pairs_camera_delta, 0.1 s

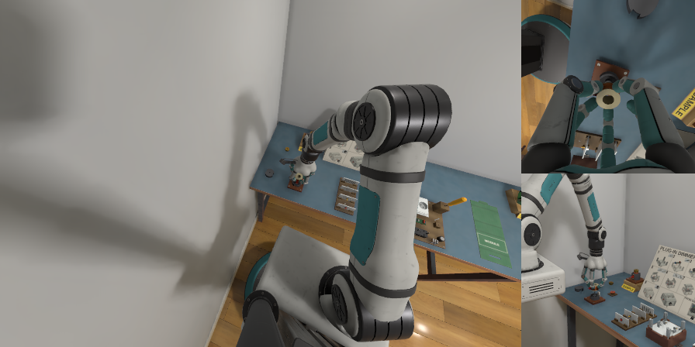R 188 13 914, -4 49 87, 84 -46 30, 45, tips 0 -27 147, 24 -8 148, 24 33 147, -14 19 147, -23 -8 147. Base. Camera 1738, 0 -49 -87

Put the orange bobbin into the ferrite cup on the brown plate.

position x=+0 y=+7 z=+12 grip=-15 thumb thumb_x=+0 thumb_y=+0 thumb_z=+0 index index_x=-11 index_y=+4 index_z=-5 middle middle_x=+0 middle_y=+0 middle_z=+0 ring ring_x=+7 ring_y=-9 ring_z=-5 little little_x=+6 little_y=+2 little_z=-3 | base forward=+0 left=+0 turn_left=+0.0
